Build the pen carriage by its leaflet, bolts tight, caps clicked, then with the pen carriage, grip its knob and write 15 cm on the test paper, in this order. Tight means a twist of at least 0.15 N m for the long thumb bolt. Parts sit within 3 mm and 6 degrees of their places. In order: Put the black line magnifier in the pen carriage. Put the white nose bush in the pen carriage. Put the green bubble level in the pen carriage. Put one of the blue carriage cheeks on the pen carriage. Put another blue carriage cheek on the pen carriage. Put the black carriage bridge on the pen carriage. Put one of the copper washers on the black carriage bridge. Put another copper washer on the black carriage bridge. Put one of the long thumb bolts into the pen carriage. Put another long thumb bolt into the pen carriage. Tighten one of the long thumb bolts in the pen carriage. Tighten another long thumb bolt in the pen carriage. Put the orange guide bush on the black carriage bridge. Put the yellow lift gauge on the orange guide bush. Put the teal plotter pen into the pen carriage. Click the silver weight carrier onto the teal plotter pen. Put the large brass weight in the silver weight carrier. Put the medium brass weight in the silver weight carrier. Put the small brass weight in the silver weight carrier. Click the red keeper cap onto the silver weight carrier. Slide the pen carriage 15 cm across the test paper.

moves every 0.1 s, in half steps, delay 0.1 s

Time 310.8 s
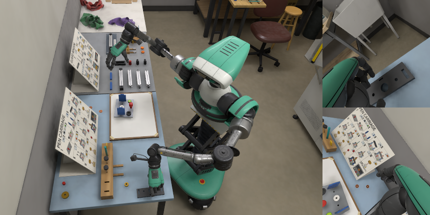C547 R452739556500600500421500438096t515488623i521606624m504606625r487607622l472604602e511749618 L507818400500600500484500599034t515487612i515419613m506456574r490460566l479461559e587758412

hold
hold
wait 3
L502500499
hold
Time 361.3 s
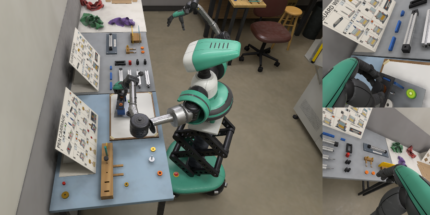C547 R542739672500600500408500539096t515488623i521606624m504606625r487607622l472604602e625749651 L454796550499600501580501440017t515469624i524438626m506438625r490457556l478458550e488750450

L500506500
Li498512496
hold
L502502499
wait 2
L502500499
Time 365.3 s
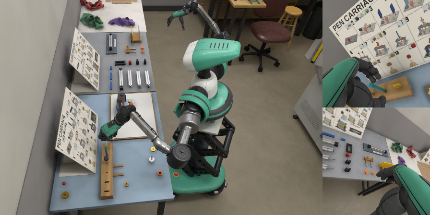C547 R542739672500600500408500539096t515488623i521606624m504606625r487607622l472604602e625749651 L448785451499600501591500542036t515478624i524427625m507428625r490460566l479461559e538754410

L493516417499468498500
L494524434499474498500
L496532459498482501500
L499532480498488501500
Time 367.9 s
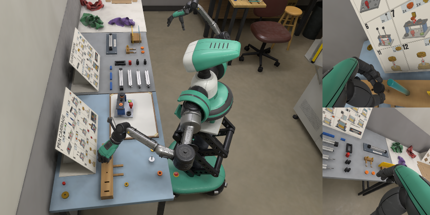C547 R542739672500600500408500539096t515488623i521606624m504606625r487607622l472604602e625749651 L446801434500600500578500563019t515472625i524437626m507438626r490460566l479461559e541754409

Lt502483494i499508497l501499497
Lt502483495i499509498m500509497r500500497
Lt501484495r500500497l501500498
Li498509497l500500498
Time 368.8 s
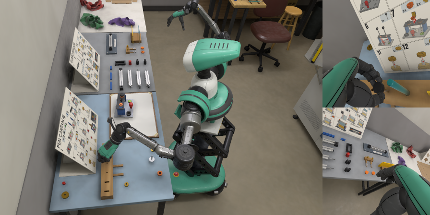C547 R542739672500600500408500539096t515488623i521606624m504606625r487607622l472604602e625749651 L446801434500600500578500563017t515470624i524438625m506438626r490460559l479460553e541754409

L500452500r500499498l500499498e497508500
L504448507500502500500
L509454523500504500500
L515466542500512500500r499498499
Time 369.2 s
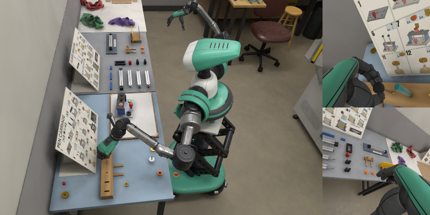C547 R542739672500600500408500539096t515488623i521606624m504606625r487607622l472604602e625749651 L446792435500600500578500563017t515470624i524438625m506438626r490458556l478459551e540755409

L520474554500524500500
L524478566500534500500
L530476582500538500500
L535474594500540500500
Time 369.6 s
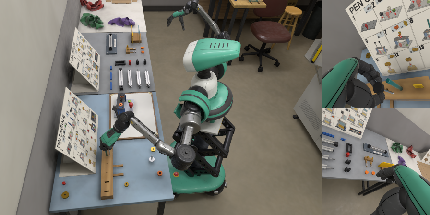C547 R542739672500600500408500539096t515488623i521606624m504606625r487607622l472604602e625749651 L449786445499600500586501551017t515470624i524438625m506438626r490457556l478458551e540754409

L534474599502540499500
L532474599502538499500e473502505
L529476599502538499500
L523480598502538499500
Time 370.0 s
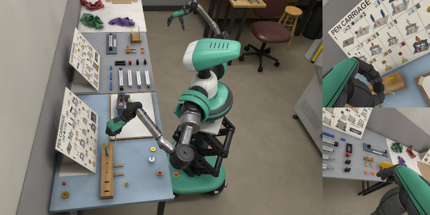C547 R542739672500600500408500539096t515488623i521606624m504606625r487607622l472604602e625749651 L456781464499600500597501526017t515470624i524438625m506438626r490457556l478458551e537754410

L519482599502538499500
L513484602500538500500
L509486603501540502500
L501488604503540500500
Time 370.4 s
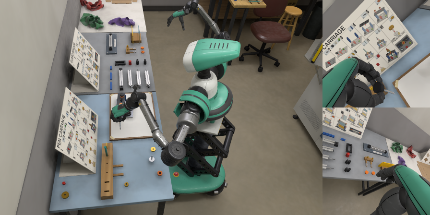C547 R542739672500600500408500539096t515488623i521606624m504606625r487607622l472604602e624749651 L459777484500600500600500499017t515470624i524438625m506438626r490457556l478458551e527752413

L496492603502538499500
L491494604502538499500
L487496605503538500500e431480551
L486496601503538500500
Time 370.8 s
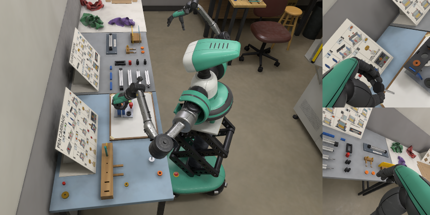C547 R542739672500600500408500539096t515488623i521606624m504606625r487607622l472604602e624749651 L459776505500600500596500472017t515470624i524438625m506438626r490457556l478458551e513749421

L486496595501538502500
L489498580501534502500
L491500563501528502500t500484495i499508498
L491502545501520502500
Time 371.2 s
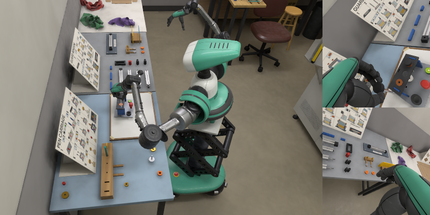C547 R542739672500600500408500539096t515488623i521606624m504606625r487607622l472604602e625749651 L456775525500600500586500448017t515470624i524438625m506438626r490457556l478458551e501746432

L494506534
L498508523503504500500
hold
hold
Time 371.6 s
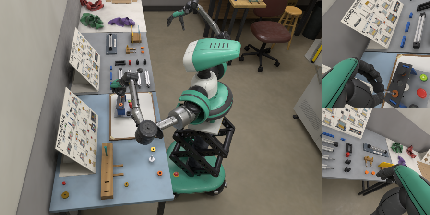C547 R542739672500600500408500539096t515488623i521606624m504606625r487607622l472604602e625749651 L455776533500600501580500440017t514470624i524438626m506438626r490457556l478458551e497746437

L499498498
hold
hold
L500504497
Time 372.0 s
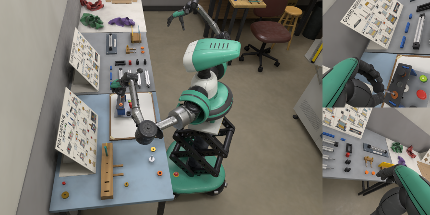C547 R542739672500600500408500539096t515488623i521606624m504606625r487607622l472604602e625749651 L454776533500600502580501440017t514470624i524438626m506438626r490457556l478458551e497746437

L499508496
L499510496
L499506498
L500506500
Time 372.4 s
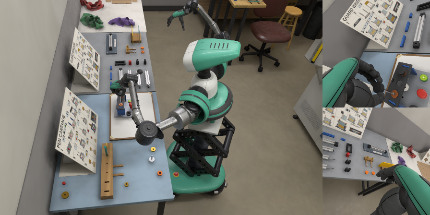C547 R542739672500600500408500539096t515488623i521606624m504606625r487607622l472604602e625749651 L454778532500600502580501440017t514470624i524438626m506438626r490457556l478458551e497746436

L501504502
L503506500
L503506500
hold
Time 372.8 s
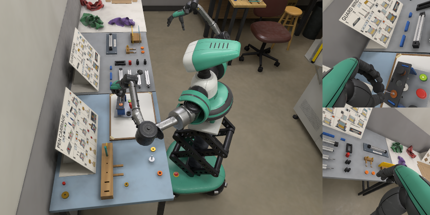C547 R542739672500600500408500539096t515488623i521606624m504606625r487607622l472604602e625749651 L454779532500600502580501441017t514470624i524438626m506438626r490457556l478458551e497747436

hold
hold
L502512499
L503526500498500501500
L503542500e503502495
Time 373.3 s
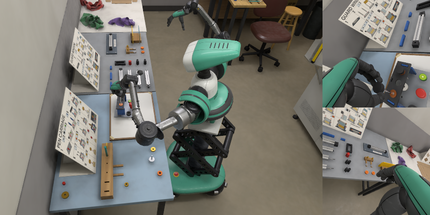C547 R542739672500600500408500539096t515488623i521606624m504606625r487607622l472604602e625749651 L454780532500600502580501441017t514470624i524438626m506438626r490457556l478458551e497747436

L501550502e503504495
L500554500e504512492
L502552499
L502538499
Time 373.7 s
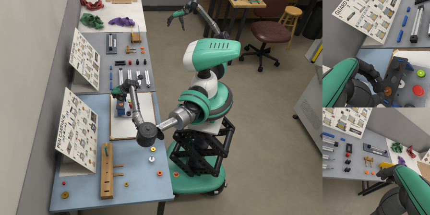C547 R542739672500600500408500539096t515488623i521606624m504606625r487607622l472604602e625749651 L455790532500600501580501440017t514470624i524438626m506438626r490457556l478458551e498748435

L500524500
L500516500
L500512500
hold
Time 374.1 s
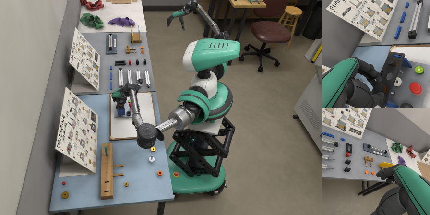C547 R542739672500600500408500539096t515488623i521606624m504606625r487607622l472604602e624749651 L455796532500600501580501441017t514470624i524438626m506438626r490457556l478458551e498751435

hold
L502500499
Lt502485496i498509497m499510496
hold
Lt501492498i499505499m500505498
Lt500500499i501500500m501500500
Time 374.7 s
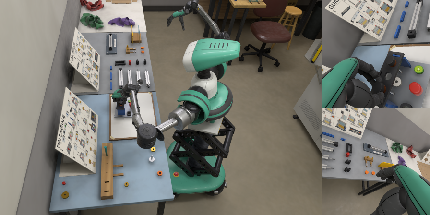C547 R542739672500600500408500539096t515488623i521606624m504606625r487607622l472604602e624749651 L455797532499600501580501441018t514470624i524437626m506438626r490457556l478458551e498751435

L500500497500494500500t500501500i500499500m501499500
L500500500499488498500t500501500i500498500m500498500
L500500500499462498500t500502500i500498500m500498500
L500500500499426498500t500503500i500498500m500498500
L501500502499398498500t500505500i500495499m500495499r500502504l500501503
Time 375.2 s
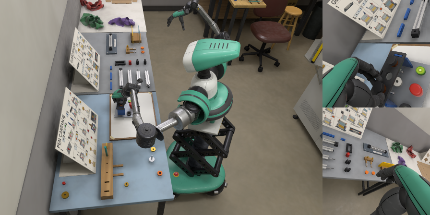C547 R542739672500600500408500539096t515488623i521606624m504606625r487607622l472604602e624749651 L455797532500600500587500450022t514472624i524435626m507435626r490457556l478458551e496751436

L500498503500388500500t500503500i499497499r500501503e450488590
L498500501498384501500r500502507l501502506
L498498501497384500500m500499500r500500504l501501503e459484606
L501502502497398500500t501496500i500504500m500505500r500501506l501501505e470474594
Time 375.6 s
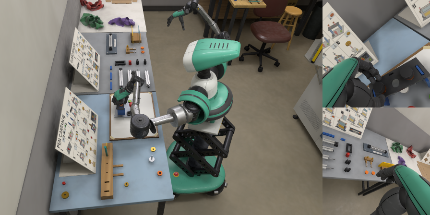C547 R542739672500600500408500539096t515488623i521606624m504606625r487607622l472604602e625749651 L454797532500600501598500521030t514476624i524431625m507430625r490458560l478460554e488749451

L500498500497422500500e483462572
L499500498497450500500i500504500m500505500e492466546
L499496498498476501500t500502500i500504500m500505500l500500501e498474523
L500498500500500500500t500501500i500502500m500501500e502478506
